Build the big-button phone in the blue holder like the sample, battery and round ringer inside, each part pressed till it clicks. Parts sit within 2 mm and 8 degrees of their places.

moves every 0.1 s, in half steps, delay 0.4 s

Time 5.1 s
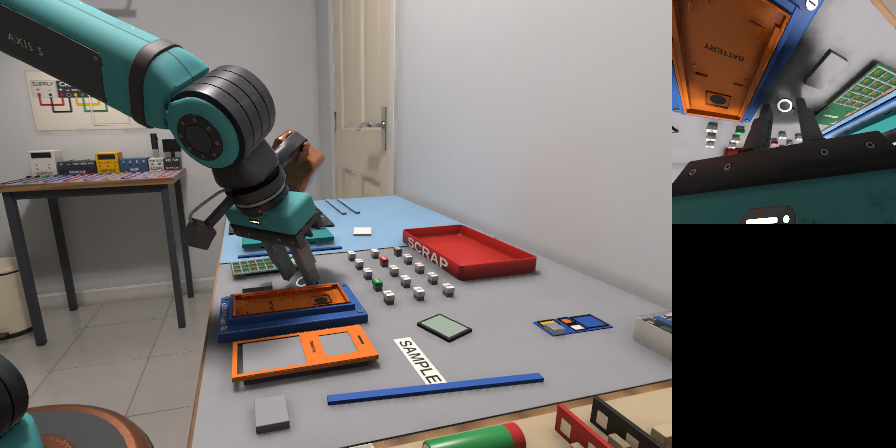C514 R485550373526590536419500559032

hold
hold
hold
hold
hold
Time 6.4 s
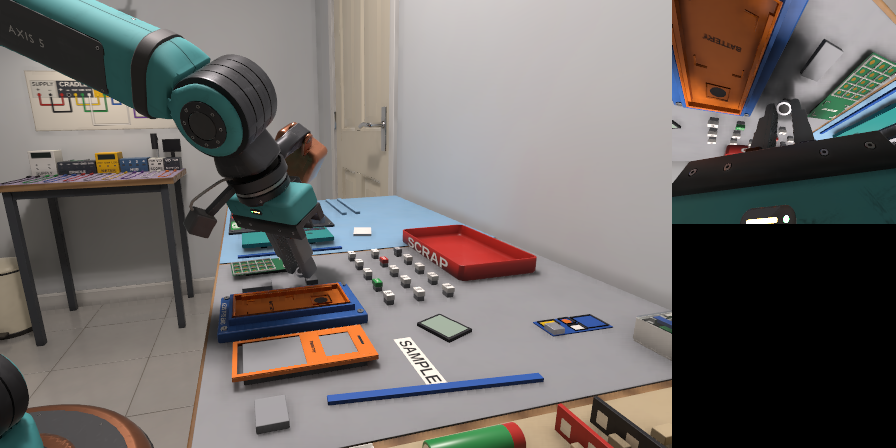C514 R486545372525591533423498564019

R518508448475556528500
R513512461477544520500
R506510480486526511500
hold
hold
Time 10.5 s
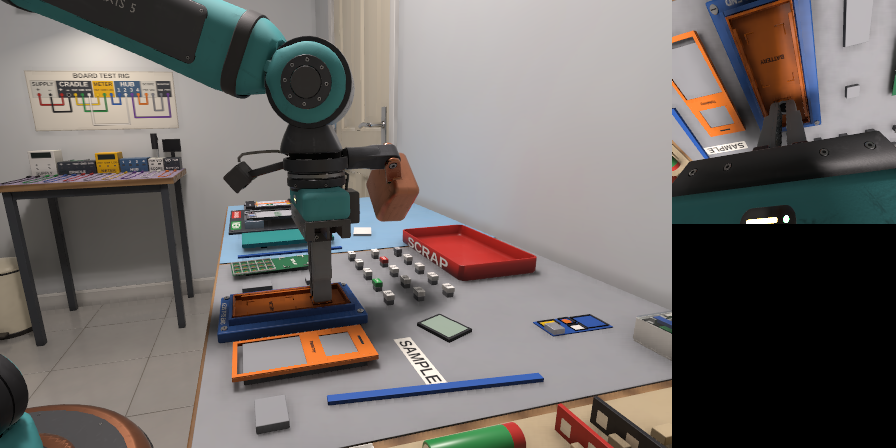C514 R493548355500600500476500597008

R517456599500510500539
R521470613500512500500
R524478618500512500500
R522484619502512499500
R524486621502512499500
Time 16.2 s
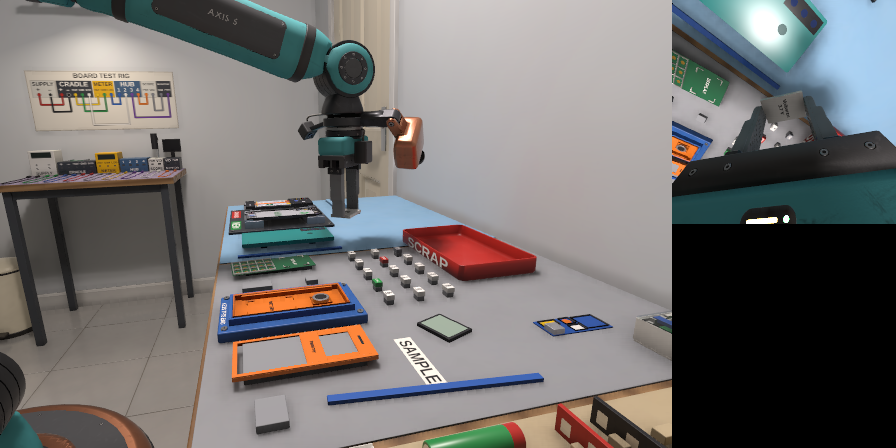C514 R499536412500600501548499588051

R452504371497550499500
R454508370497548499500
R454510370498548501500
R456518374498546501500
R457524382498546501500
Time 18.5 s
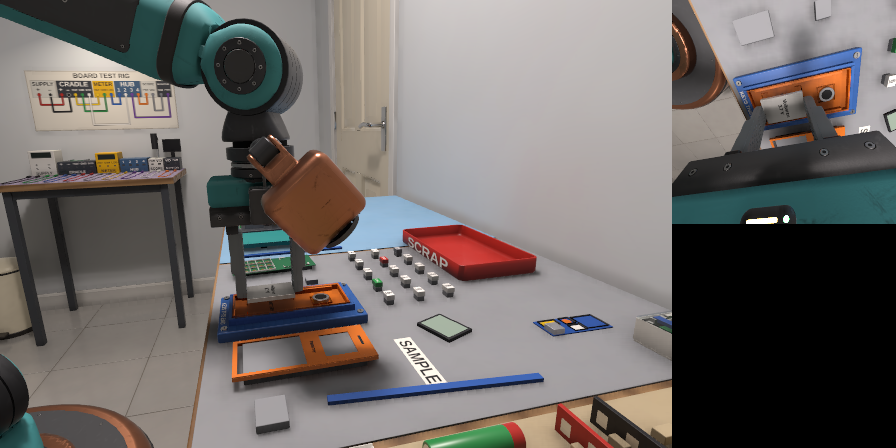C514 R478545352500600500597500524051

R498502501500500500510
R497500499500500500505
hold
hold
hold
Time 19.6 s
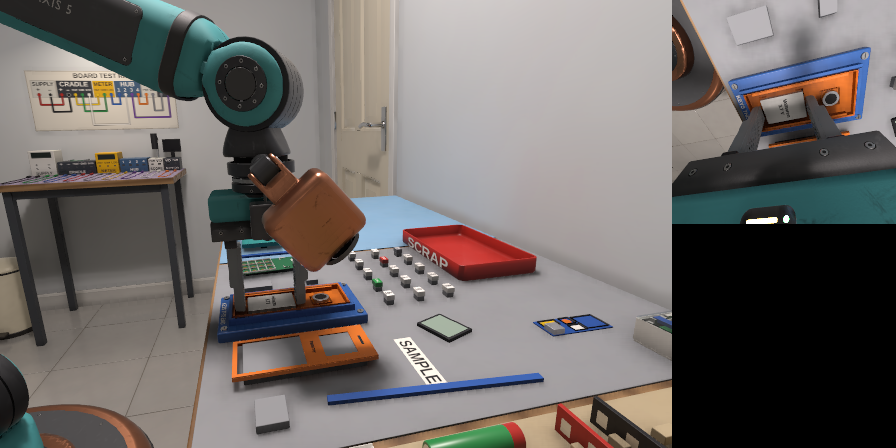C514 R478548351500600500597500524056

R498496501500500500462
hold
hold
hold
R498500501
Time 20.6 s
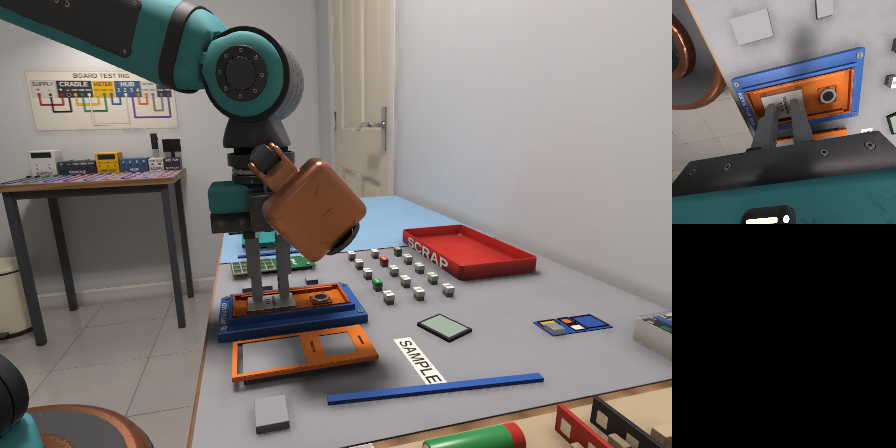C514 R478547352500600500597500524018

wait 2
R497506499
R497488502500496500500
R495474515500478500500
R494464530500456500540
R489464550499436498540
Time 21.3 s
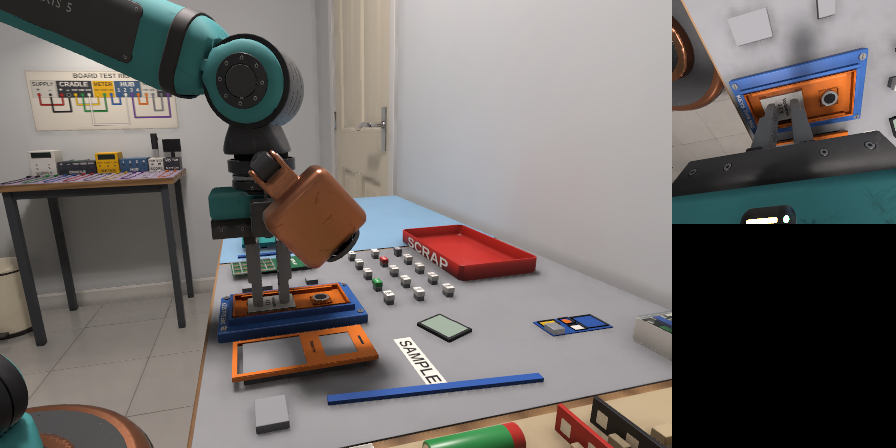C514 R478548352500600500597500524018

R488474565500424500540
R487484575500418500522
R488490577500416500500
R486494578502416499500
R486496578503416501500
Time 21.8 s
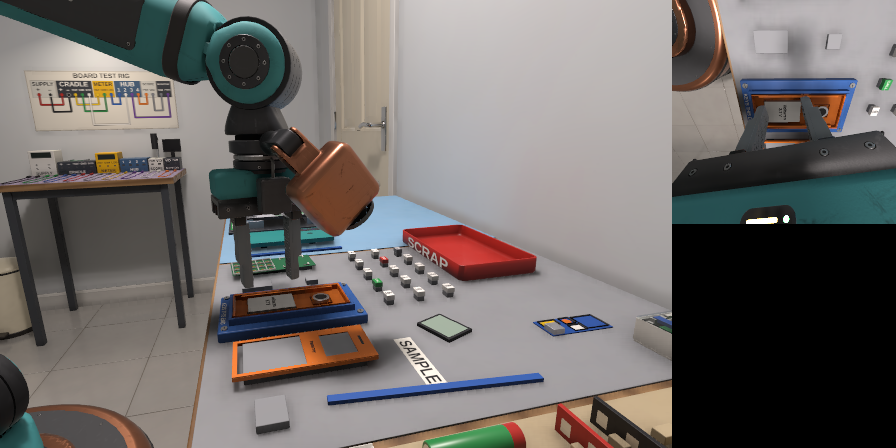C514 R477542359500600499583500555062

R486500578503416501500
R488504577500416500500
R487510575502416499500
R488516570502420499500
R490522554503432501500
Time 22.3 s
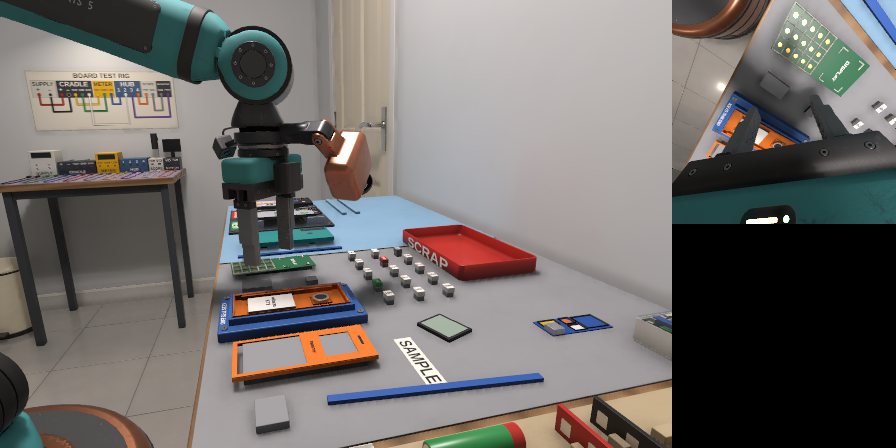C514 R475541377500600499532501595066

R493526538501448502500
R496522519501470502500
R498516508
R498506501
hold
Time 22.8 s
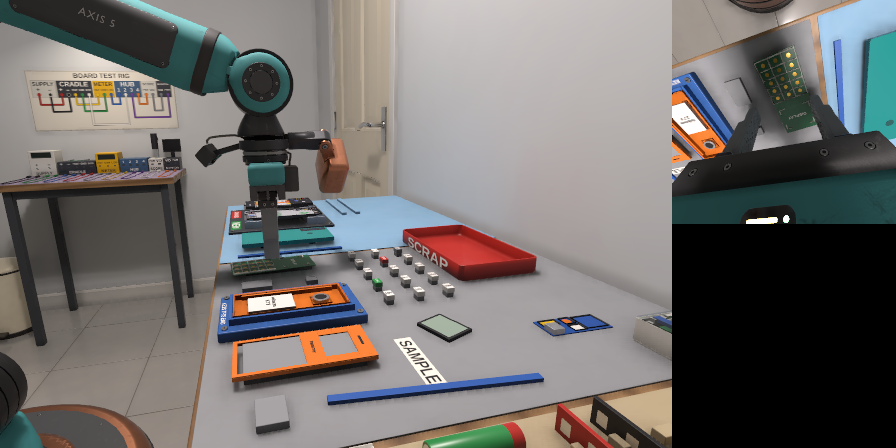C514 R472545391500600499475501597066

hold
R499506498500498500500
R498514497
R498518497
R497514499
R497508499
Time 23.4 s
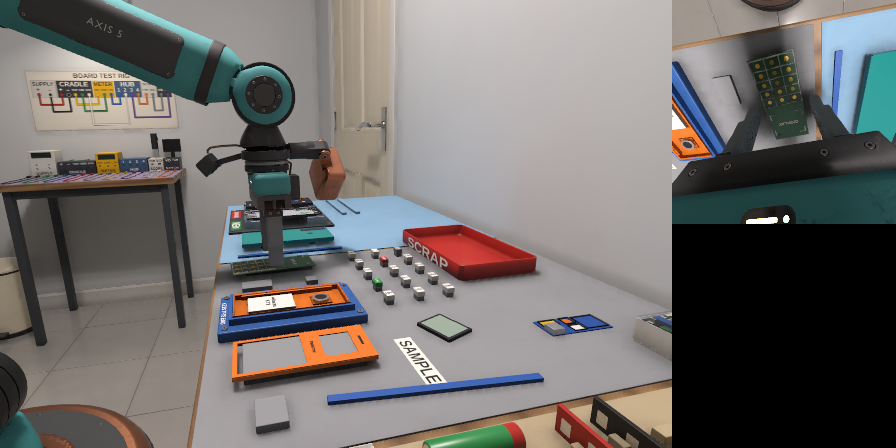C514 R472548392500600500469500595066

hold
hold
hold
R500498500500500500485
hold
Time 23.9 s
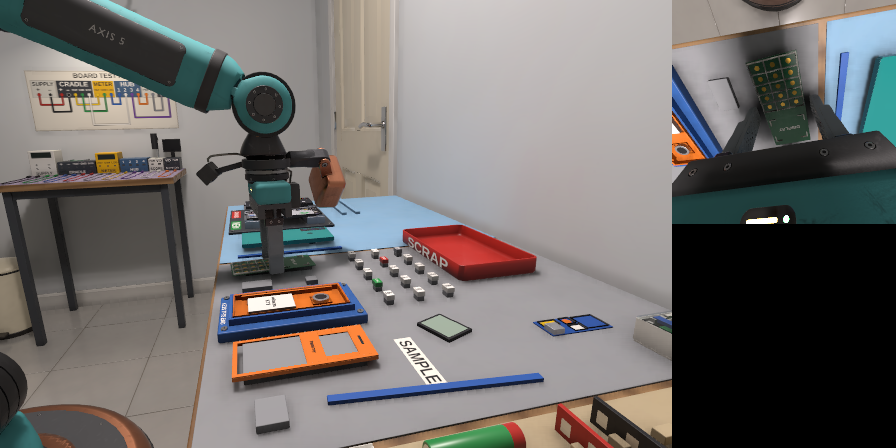C514 R472551392500600500468500595066

hold
R497498499500500500496
hold
hold
hold
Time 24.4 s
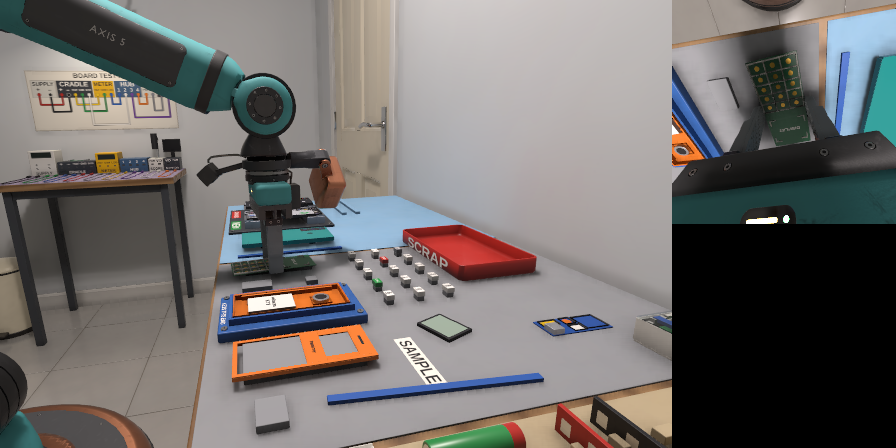C514 R472551391500600500468500595053

R500476500
R499458496
R505450475502502499500
R512462449
R522476424500504500500
R525486407497506499500
R529492398497506499500
R529494395499506498500
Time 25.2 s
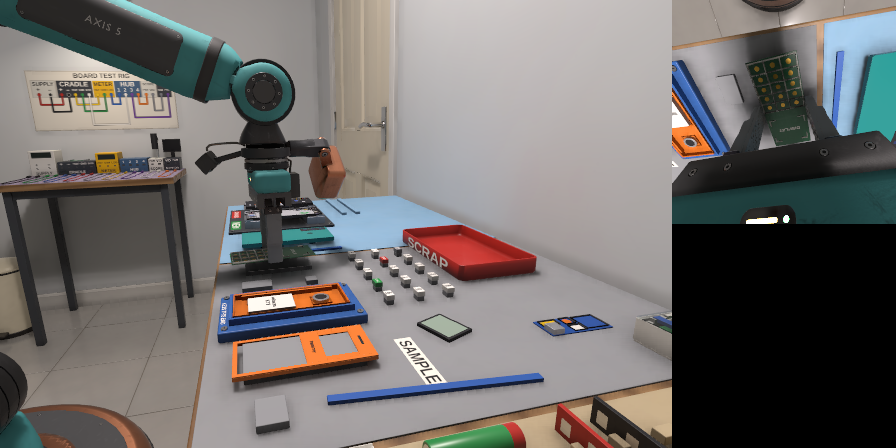C514 R473545389500600500469500595053

R528500396500506500500
R527504402497506499500
R522508416497506499500
R518508436
R509506463
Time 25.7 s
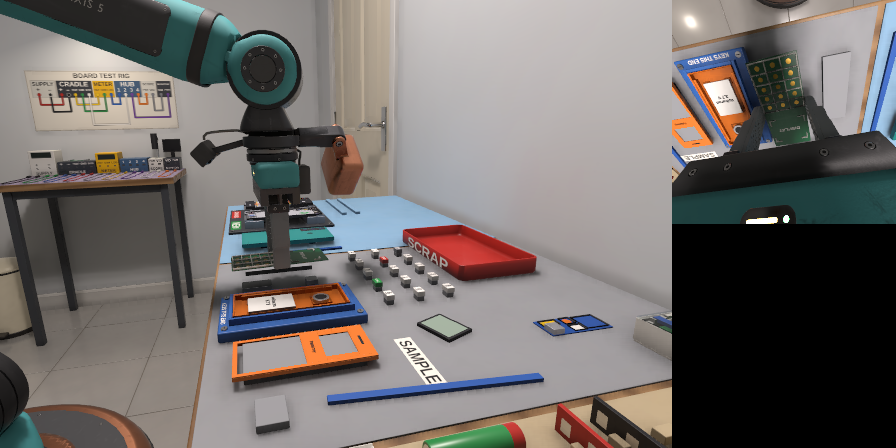C514 R479543368500600501473499596053

hold
hold
R498498501
hold
hold
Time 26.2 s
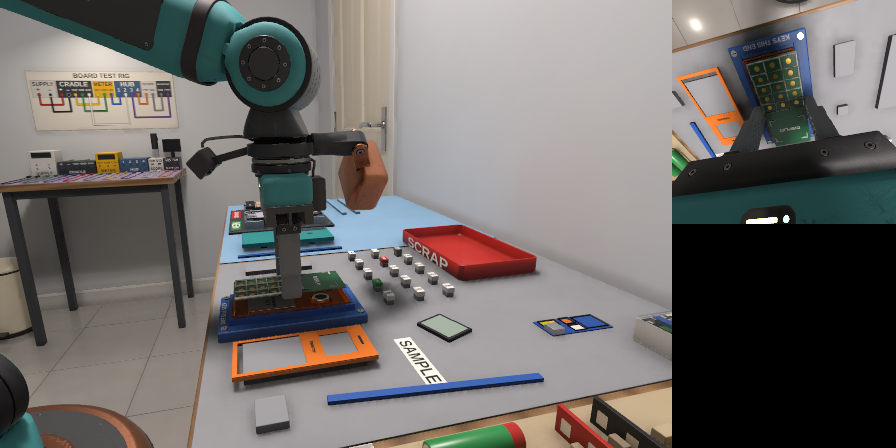C514 R484544353500600500476500597053

R498506501
R498512501
R498516501
R499512498
hold
R497500499500500500510
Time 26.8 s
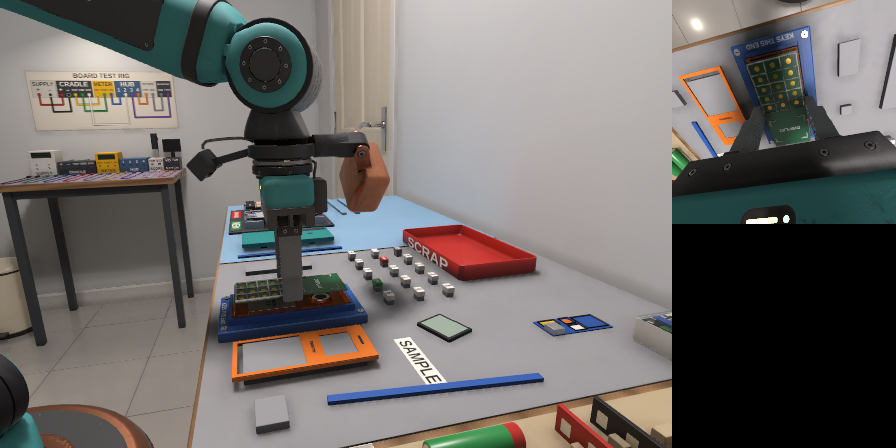C514 R484545353500600500476500597053

R498498501500500500506
hold
hold
hold
hold
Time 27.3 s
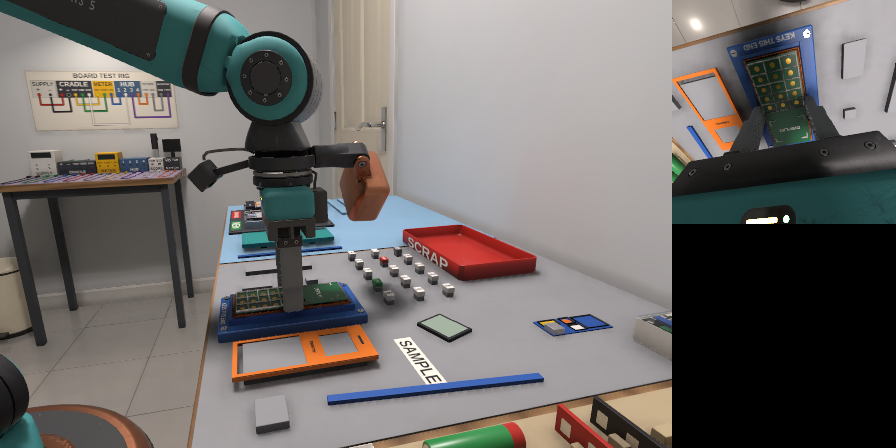C514 R484547353500600500476500597063

R497490499
R497484499
R498484501
hold
hold
hold
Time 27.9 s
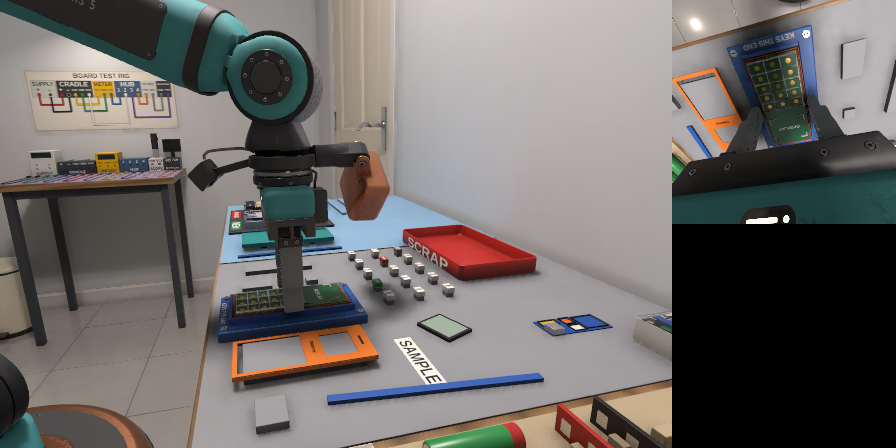C514 R484546353500600500476500597059

R497498499500500500460
R497498499500500500460
R497498499500500500463
hold
hold
hold
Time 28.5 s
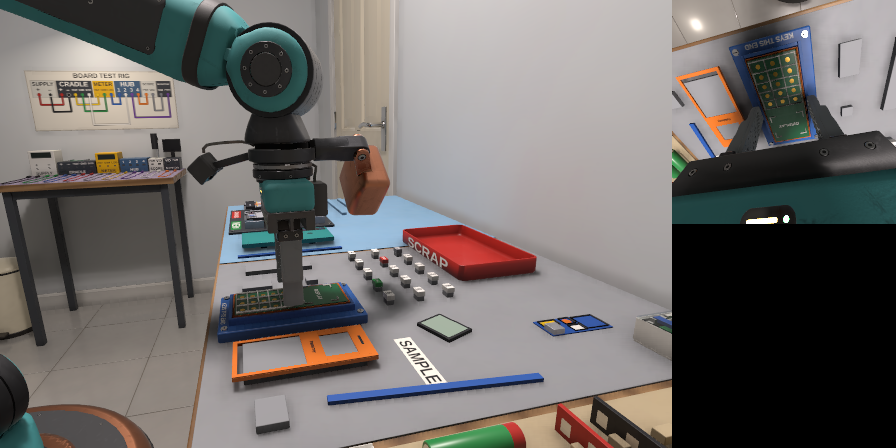C514 R484546353500600500476500597044

R500502500
R500508500
R500518500
R498526501
R498528501
R498530501
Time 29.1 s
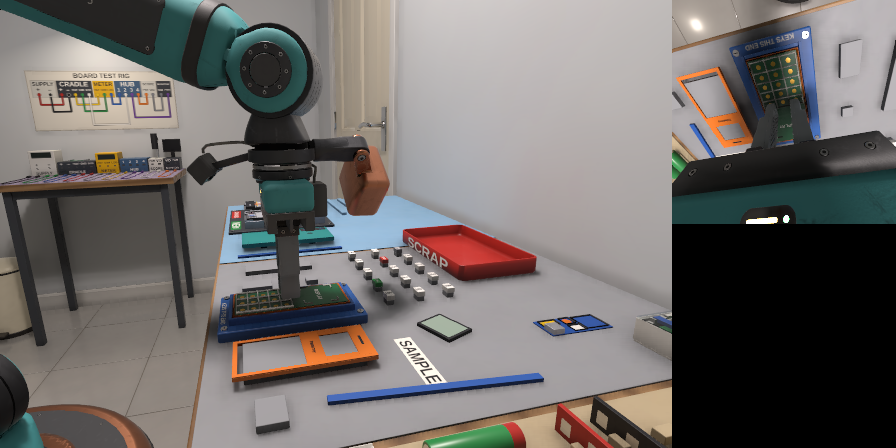C514 R484546353500600500476500597018

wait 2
R498506501
R502488499
R524472494500494500500
R551462486500486500536
R582466480500478500500
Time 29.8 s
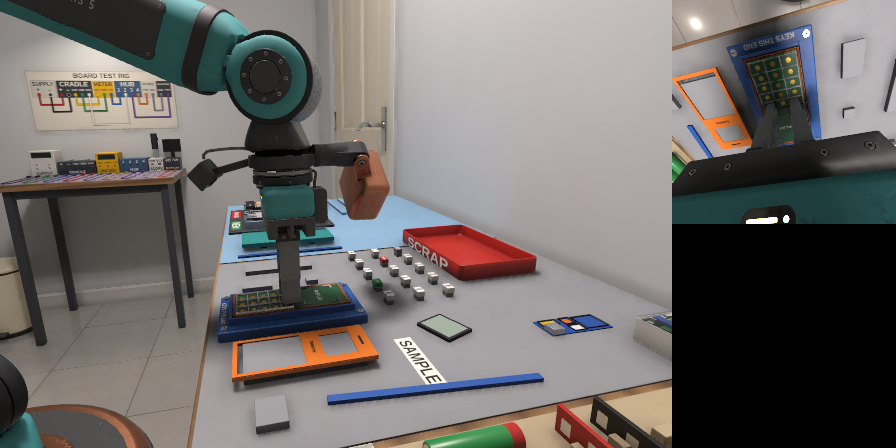C514 R484547353500600500476500597018

R601480475500474500500
R614490474500474500500
R616498472499474498500
R611508473499474498500
R605516475499474498500
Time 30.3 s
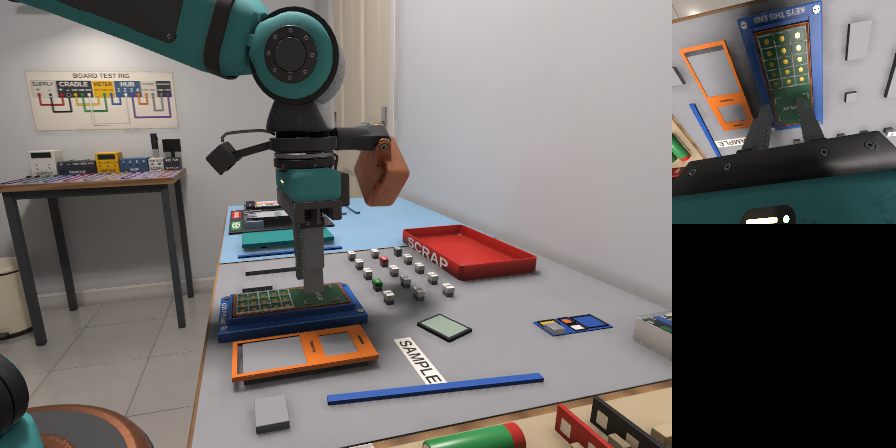C514 R494542351500600500467500594053

R584524479500478500500
R561530487500482500500
R531526492
R511516498
R500506500
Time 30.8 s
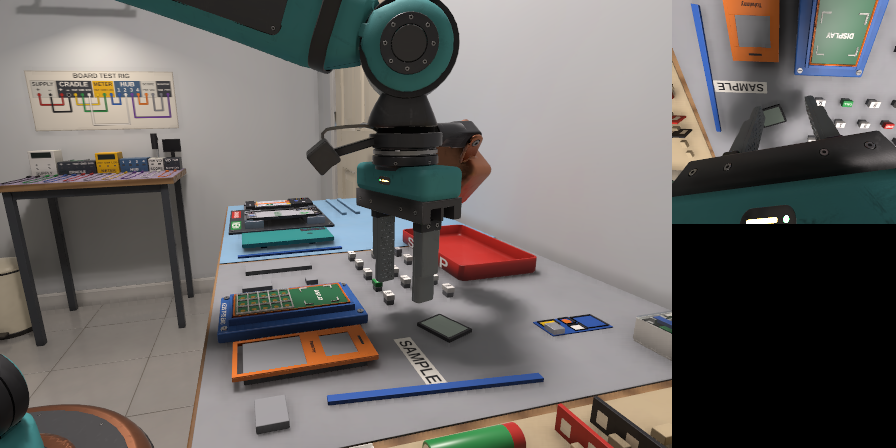C514 R519543345500600500448500586054

hold
hold
hold
R500506500500498500500
R500516500
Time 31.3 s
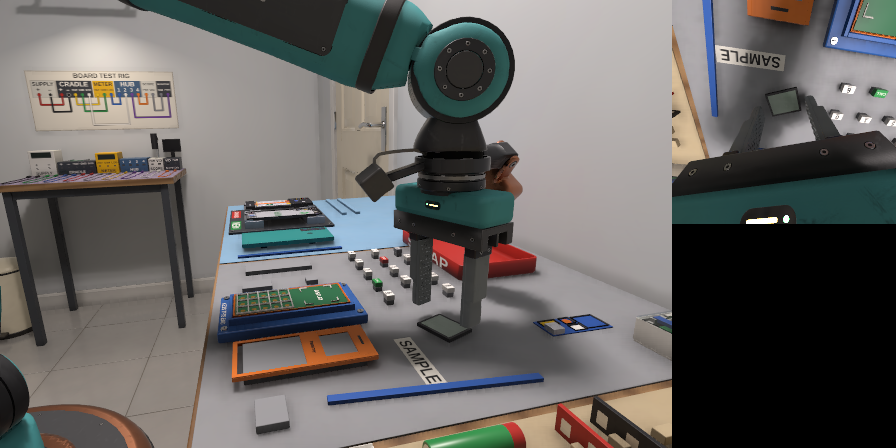C514 R525548343500600500443500582054

R500522500
R498518501
hold
hold
hold
R498498501500500500487
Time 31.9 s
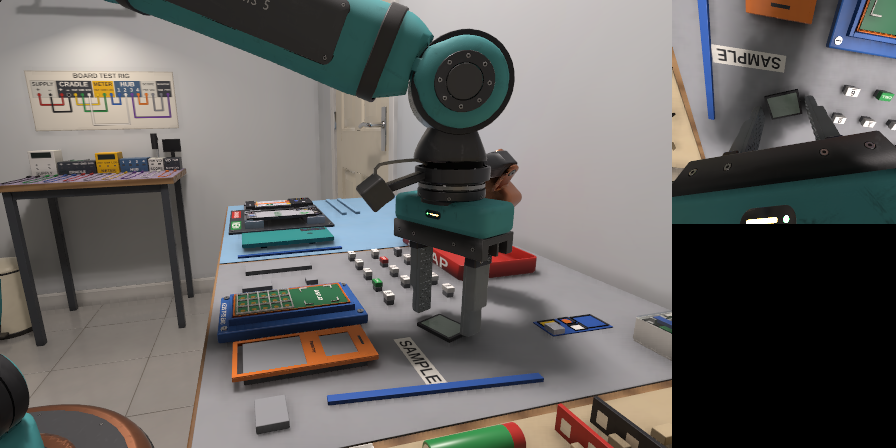C514 R526551343500600500443500582054

hold
hold
hold
hold
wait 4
R498496501499500498497
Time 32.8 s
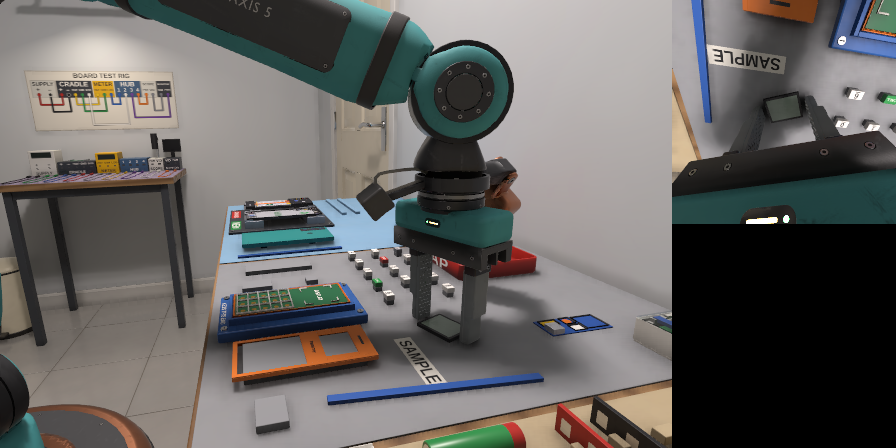C514 R526552343500600500443500582043

hold
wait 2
R498472501
R494450502
R470442510502508499500
R439456520500518500500
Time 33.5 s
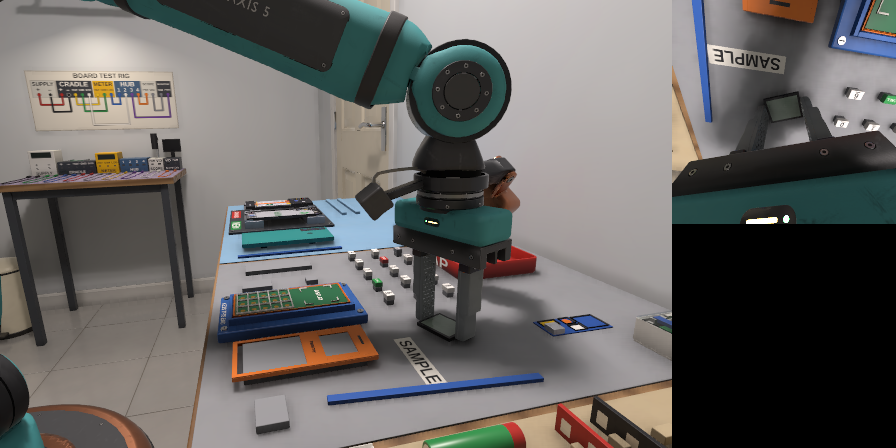C514 R526552343500600499443501582043

R408474534500530500500
R390484540500534500500
R382494543500536500500
R386498541500534500500
R403504534500530500500
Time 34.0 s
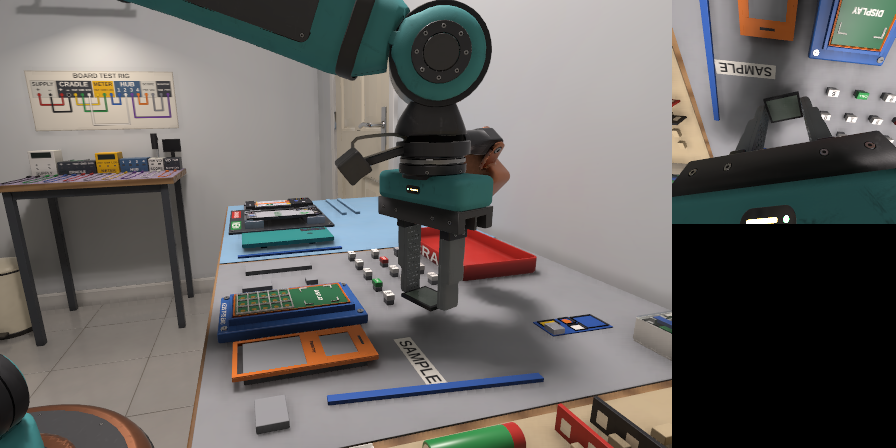C514 R517543346500600500450500587043

R425506527501524502500
R456506517501514502500
hold
hold
hold
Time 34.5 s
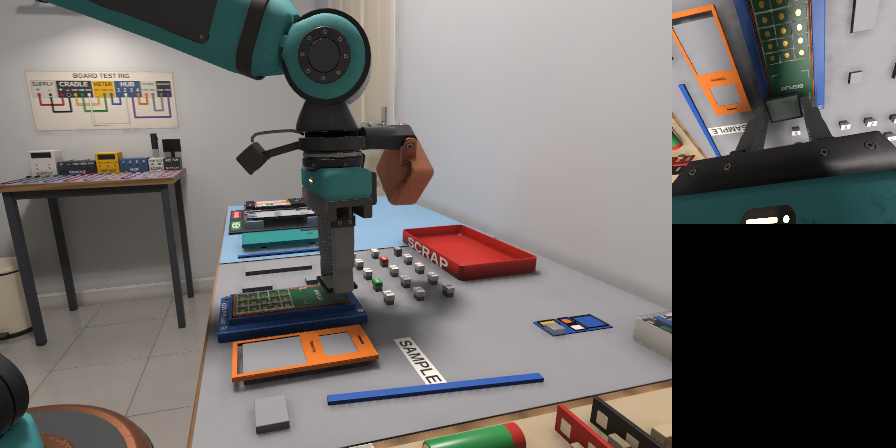C514 R494543354501600500474501596043

R497504499
R497512499
R497516499
R500512500
R498506501
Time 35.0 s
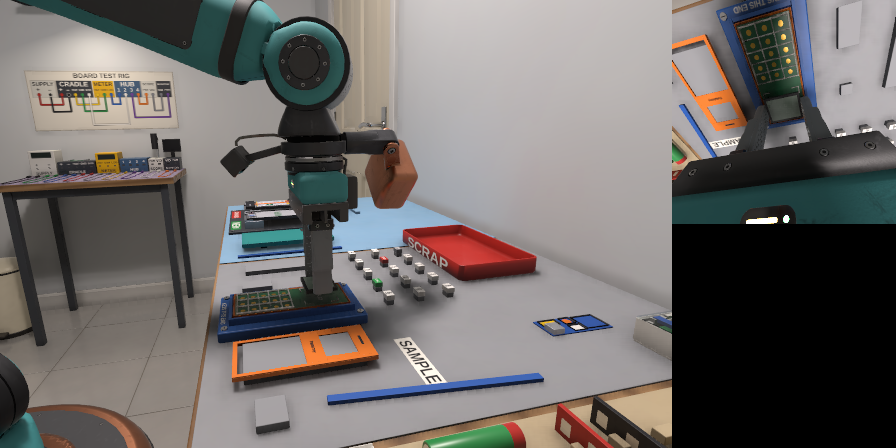C514 R492544355500600500476500597043

R498502501500500500506
hold
hold
hold
hold
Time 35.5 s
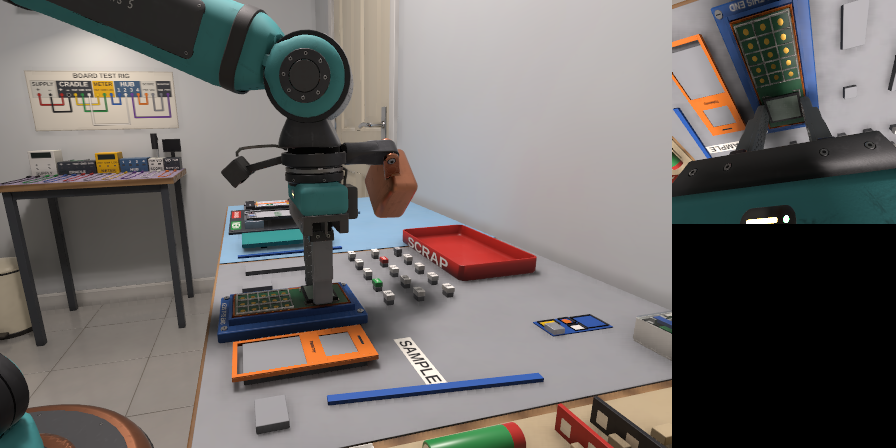C514 R492547355500600500476500597049

hold
R497490499
R497484499
R498484501
R498490501
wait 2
R500498500499500498469
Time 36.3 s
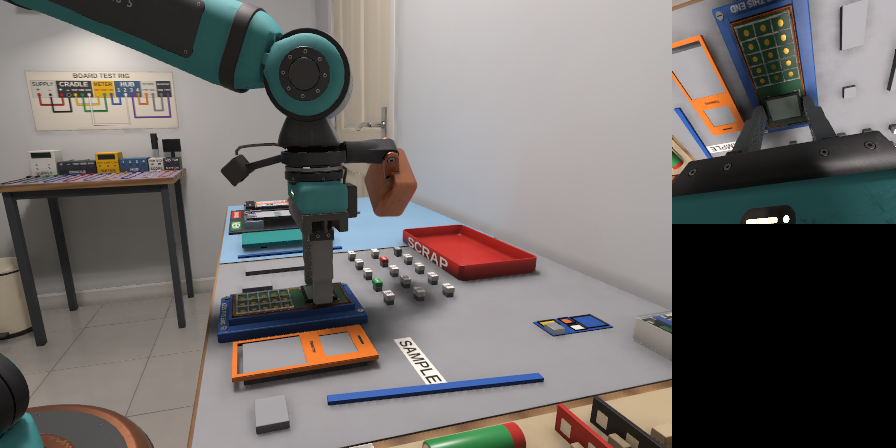C514 R492546355500600500476500597049

hold
hold
hold
R497502499
R497508499
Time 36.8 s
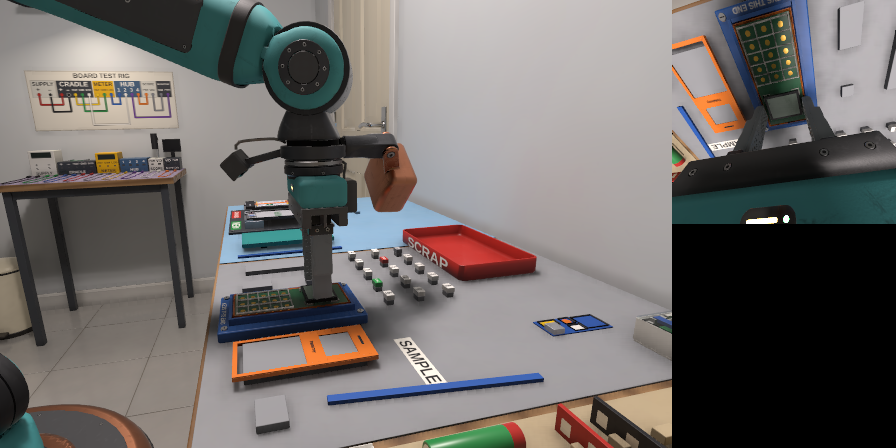C514 R492545355500600500476500597026

R498516501
R500526500
R498526501
R500528500
hold
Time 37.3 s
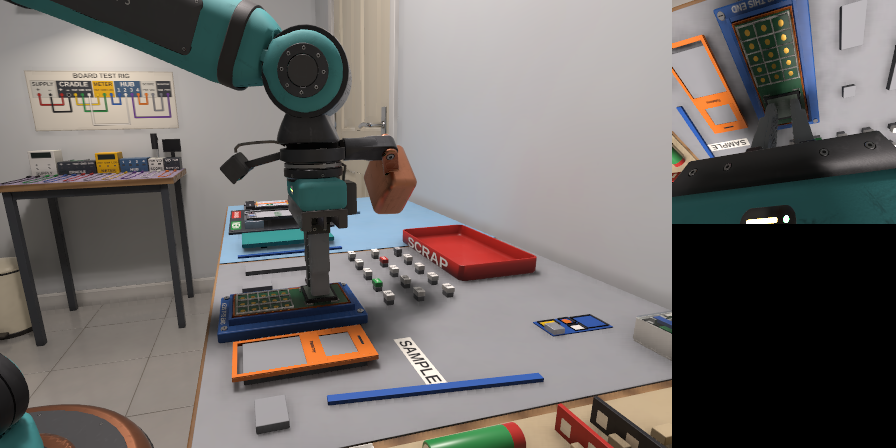C514 R492546355500600499476501597018

hold
R500506500
R504488502
R528480506
R554476513502500499508
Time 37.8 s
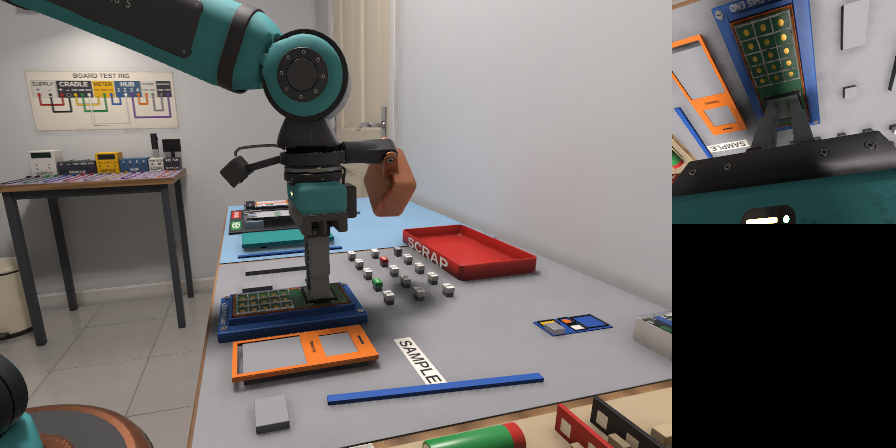C514 R492547355500600500476500597018

R580486517
R592498521500500500500
R583512518
R562518515
R532516508
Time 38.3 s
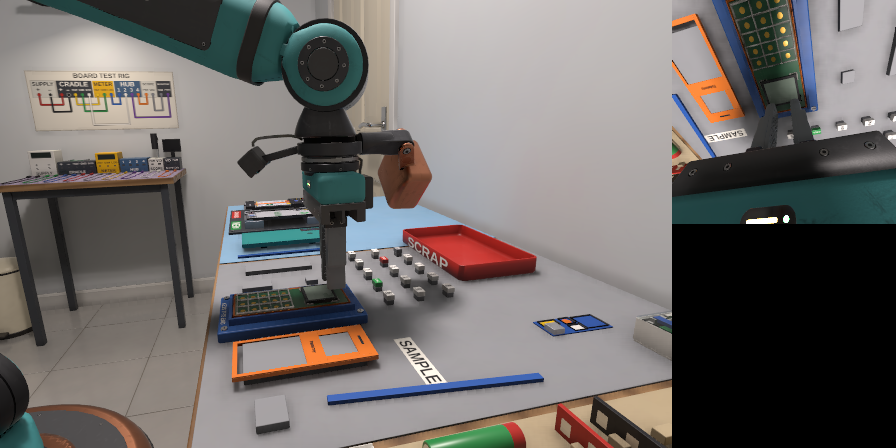C514 R500544357500600500476500597026

R512506504
hold
hold
hold
R500508500
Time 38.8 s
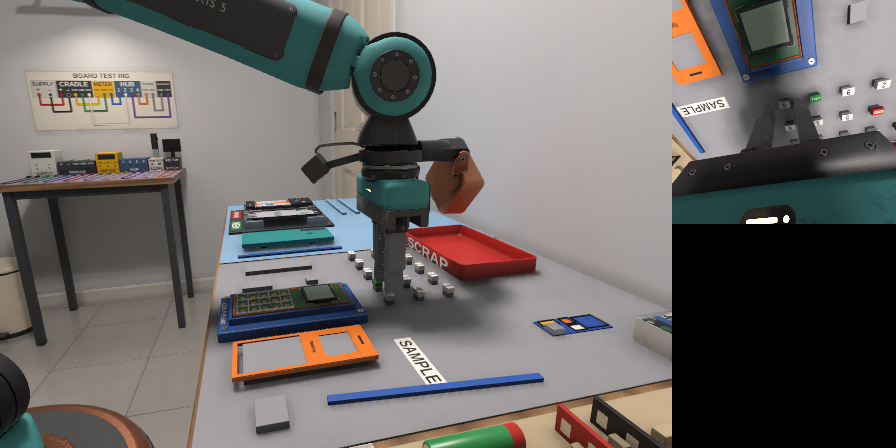C514 R513547359500600500476500597026

R498516501
R498516501
R498508501
hold
R497498499500500500487
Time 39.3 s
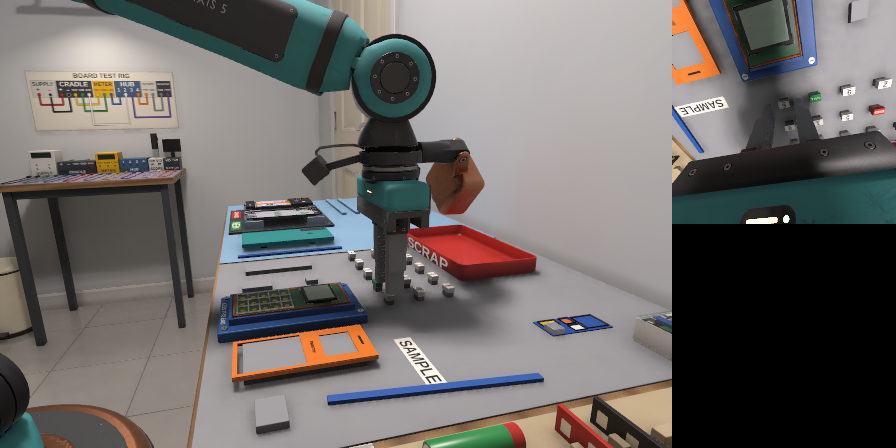C514 R513549359500600500476500597026

R497498499
hold
R500498500500500500497
hold
hold
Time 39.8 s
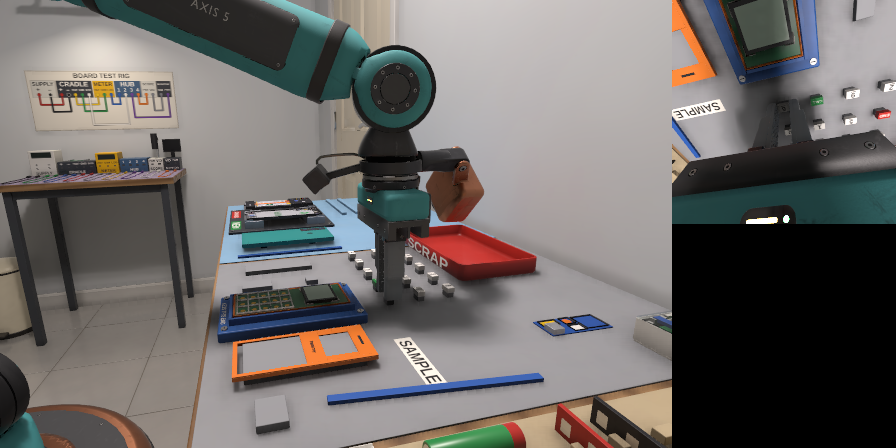C514 R513550359500600500476500597015

R498498501500500500496
R498498501500500500508
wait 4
R497488499
R492478498
R470466491
R440462482
R408466469
R384476461
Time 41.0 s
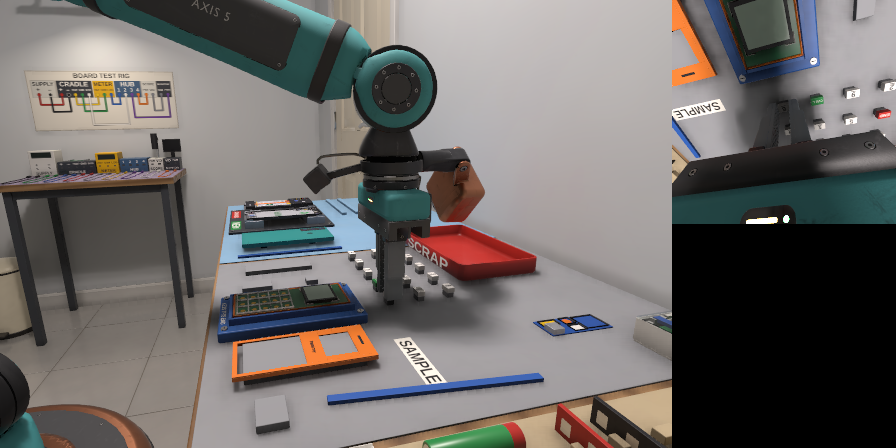C514 R513549359500600500476500597014

R377488458
R380494459
R399500466
R420504473
R452504486
